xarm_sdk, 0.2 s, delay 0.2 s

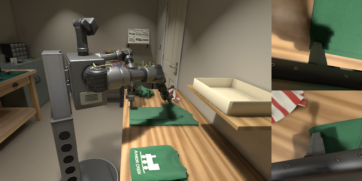R 749 -17 18, 59 7 -81, 12 -99 1, 0. L 394 47 15, 1 -1 -100, -41 -91 0, 0. Base. Camera -87 -955 566, 43 83 -34, 89 -45 2
right.set_servo_cartesian([749.2, -17.1, 17.5, 179.6, -36.3, 7.4])
right.set_gripper_position(0)
left.set_servo_cartesian([394.1, 47.4, 14.6, 179.8, -0.5, -24.4])
left.set_gripper_position(0)
base.move(0.0, 0.0, 0.0)

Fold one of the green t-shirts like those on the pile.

right.set_servo_cartesian([748.9, -17.8, 22.5, 179.9, -35.8, 3.8])
right.set_gripper_position(116)
left.set_servo_cartesian([394.5, 46.7, 20.0, 179.7, 0.1, -24.1])
left.set_gripper_position(116)
